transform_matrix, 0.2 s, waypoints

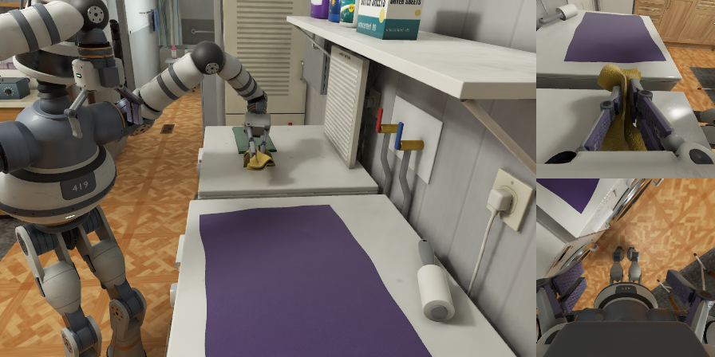R 281 3 1100, 0 0 -100, 0 -100 0, 120. L 349 425 936, 56 -66 -50, -72 -68 9, 13. Camera 1033 -398 1375, -55 71 -44, 78 62 3
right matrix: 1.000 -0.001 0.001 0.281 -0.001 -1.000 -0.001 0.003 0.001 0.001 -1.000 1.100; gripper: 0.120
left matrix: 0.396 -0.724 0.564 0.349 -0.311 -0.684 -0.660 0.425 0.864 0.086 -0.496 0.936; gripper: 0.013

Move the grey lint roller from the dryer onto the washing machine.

right matrix: 1.000 -0.001 0.000 0.281 -0.001 -1.000 0.000 0.003 0.000 0.000 -1.000 1.100
left matrix: 0.392 -0.671 0.629 0.391 -0.275 -0.738 -0.616 0.414 0.878 0.069 -0.474 0.961; gripper: 0.008
